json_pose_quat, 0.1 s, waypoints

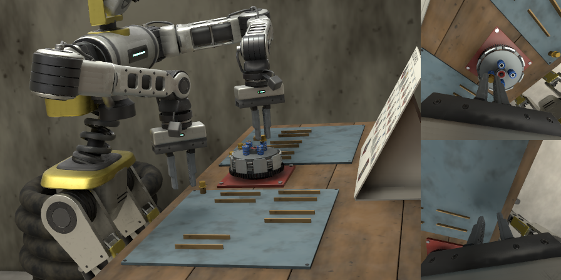R 284 -241 62, 0 0 -100, -86 -51 0, 28. L 399 22 100, 0 0 -100, -89 -47 0, 12. Base. Camera 801 -1585 471, -31 93 -22, 95 29 -10
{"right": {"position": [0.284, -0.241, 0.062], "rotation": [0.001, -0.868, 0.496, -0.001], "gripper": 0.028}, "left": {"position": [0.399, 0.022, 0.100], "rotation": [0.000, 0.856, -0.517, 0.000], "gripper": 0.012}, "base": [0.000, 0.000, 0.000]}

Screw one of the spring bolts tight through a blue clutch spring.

{"right": {"position": [0.283, -0.242, 0.062]}, "left": {"position": [0.399, 0.022, 0.101], "rotation": [0.000, 0.856, -0.516, 0.000], "gripper": 0.022}}
